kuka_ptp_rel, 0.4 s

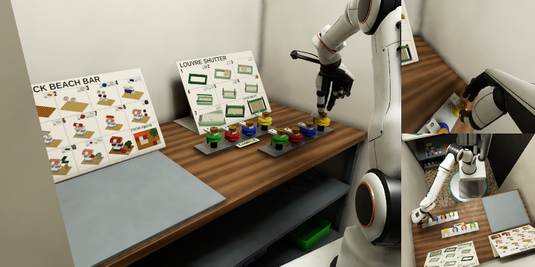R joints 34 28 84 -42 45 40, 630 -449 932, 1 0 -100, 40 -92 0, 33, tips 21 39 176, 34 93 178, 9 94 177, -14 58 93, -31 55 85. Torso joints 427. Base. Camera -155 471 1330, 81 -41 -41, -45 -89 -1

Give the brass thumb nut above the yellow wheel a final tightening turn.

PTP_REL {A1 -0.10, A2 -10.13, A3 8.06, A4 0.52, A5 2.19, A6 -2.08}
GRIP(33.1)
